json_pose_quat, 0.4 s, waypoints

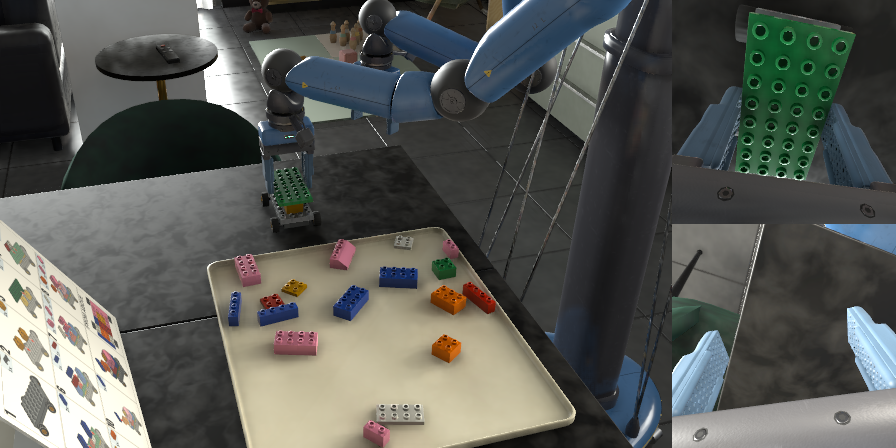R 283 -328 839, 1 -1 -100, -50 87 -1, 94. L 511 -138 823, 0 0 -100, 100 1 0, 63. Base. Camera 747 1131 1542, -21 -82 -53, -97 26 -1
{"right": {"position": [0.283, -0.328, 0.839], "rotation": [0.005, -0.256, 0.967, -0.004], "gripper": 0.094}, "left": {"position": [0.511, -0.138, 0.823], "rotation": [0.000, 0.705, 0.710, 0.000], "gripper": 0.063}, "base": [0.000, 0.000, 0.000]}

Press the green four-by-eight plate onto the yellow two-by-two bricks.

{"left": {"position": [0.511, -0.138, 0.820], "gripper": 0.053}}
